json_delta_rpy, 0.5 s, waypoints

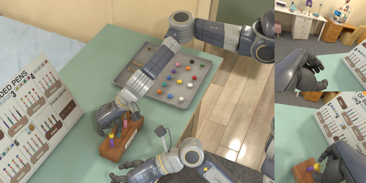R 582 14 116, -5 -1 -100, 97 25 -5, 15, tips 15 26 125, 15 68 126, 7 44 70, -10 41 62, -22 40 57. L 526 191 160, 73 -37 -57, -45 -89 0, 25, tips 15 -27 124, 21 -66 125, 4 -67 125, -12 -67 122, -27 -69 109. Base. Camera 393 808 1111, 9 -71 -70, -99 -12 0

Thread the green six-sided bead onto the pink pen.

{"right": {"position": {"x": 0.1, "y": 0.0, "z": 0.1}, "thumb": {"thumb_x": 0.1, "thumb_y": 0.4, "thumb_z": 0.0}, "index": {"index_x": -0.1, "index_y": 0.1, "index_z": 0.0}, "middle": {"middle_x": -1.0, "middle_y": 0.2, "middle_z": 3.0}, "ring": {"ring_x": 0.0, "ring_y": -0.1, "ring_z": 3.2}, "little": {"little_x": 0.8, "little_y": -1.1, "little_z": 2.5}}, "left": {"position": {"x": 0.1, "y": 0.1, "z": -0.1}, "rotation": {"roll": 0.1, "pitch": 0.0, "yaw": 0.0}, "thumb": {"thumb_x": 0.1, "thumb_y": 0.2, "thumb_z": 0.0}, "index": {"index_x": 0.0, "index_y": -0.6, "index_z": 0.2}, "middle": {"middle_x": 0.0, "middle_y": 0.1, "middle_z": -0.4}, "ring": {"ring_x": 0.0, "ring_y": -0.2, "ring_z": 0.0}, "little": {"little_x": 0.1, "little_y": -0.1, "little_z": 0.0}}, "base": {"forward": -0.1, "left": -0.1, "turn_left": 0.0}}
